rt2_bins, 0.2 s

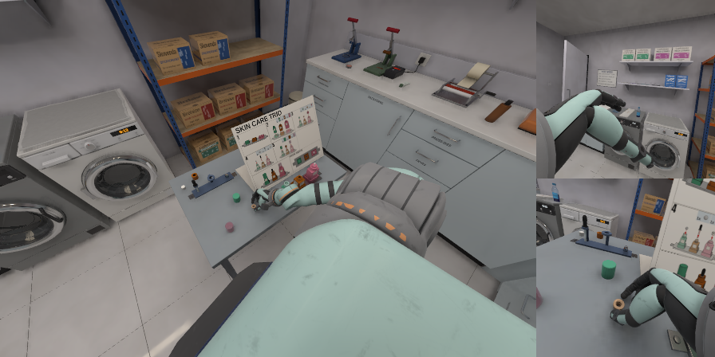R 330 -302 16, 23 45 -86, 89 -45 0, 14, tips 13 21 104, 13 57 105, 5 37 62. L 284 453 470, 65 -61 -46, -76 -51 -40, 81, tips 13 10 103, 18 -89 104, 3 -89 105. Base. Head -49 51. Camera 43 -57 657, 41 -47 -78, -75 -66 1

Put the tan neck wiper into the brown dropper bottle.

0 128 129 127 128 128 128 215 128 129 128 128 128 128 128 128 128 128 128 128 128 128 128 0 128 128 128 128 128 128 128 128 128 128 128 128 128 128
